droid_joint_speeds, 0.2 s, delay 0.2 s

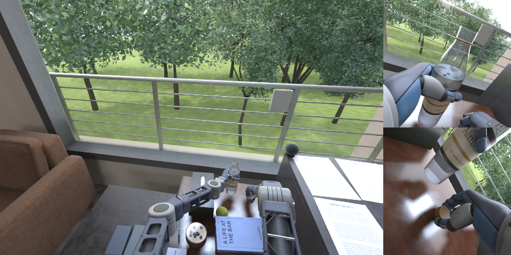R joints 7 88 -11 49 77 25 -92, 890 -205 22, 0 0 -100, 94 34 0, 27, tips 13 19 104, 18 58 105, 3 58 105, -10 53 103. L joints 16 117 91 56 -13 -13 -19, 940 -114 140, 36 -87 -34, -92 -39 0, 45, tips 13 -12 106, 18 -72 107, 3 -67 107, -10 -70 103. Torso joints 466. Camera 152 15 921, 85 15 -51, 17 -99 0

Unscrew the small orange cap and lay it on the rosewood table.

[0.00, 0.08, -0.01, -0.10, -0.02, 0.01, 0.04, 0.86, 0.000, 0.000, 0.000, 0.000, 0.000, 0.000, 0.000, 0.000, 0.000, 0.000, 0.000, 0.000, 0.00, 0.00, 0.00, 0.00, 0.00, 0.00, 0.00, 0.63, 0.000, 0.000, 0.000, 0.000, 0.000, 0.000, 0.000, 0.000, 0.000, 0.000, 0.000, 0.000, 0.000]
